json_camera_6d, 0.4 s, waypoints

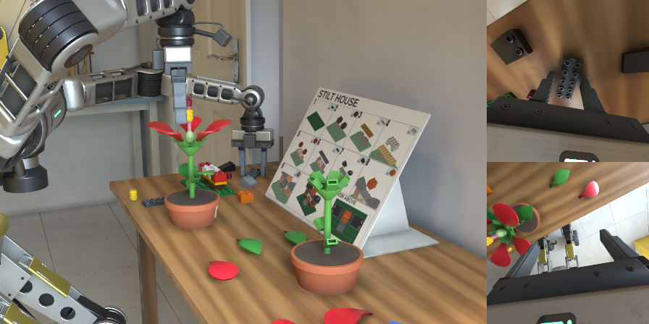R -117 -94 1126, 2 97 26, 13 25 -96, 110. L 27 26 1714, 1 97 26, 97 5 -25, 47. Base. Camera 475, -2 -97 -26
{"right": {"position": [-0.117, -0.094, 1.126], "rotation": [0.992, -0.047, 0.120, 0.129, 0.252, -0.959], "gripper": 0.110}, "left": {"position": [0.027, 0.026, 1.714], "rotation": [0.250, -0.251, 0.935, 0.968, 0.051, -0.245], "gripper": 0.047}, "base": [0.000, 0.000, 0.000]}

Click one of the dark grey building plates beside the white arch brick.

{"right": {"position": [-0.117, -0.094, 1.126], "rotation": [0.992, -0.047, 0.120, 0.128, 0.252, -0.959], "gripper": 0.110}, "left": {"position": [0.027, 0.026, 1.714], "rotation": [0.250, -0.251, 0.935, 0.968, 0.051, -0.245], "gripper": 0.000}, "base": [0.000, 0.000, 0.000]}
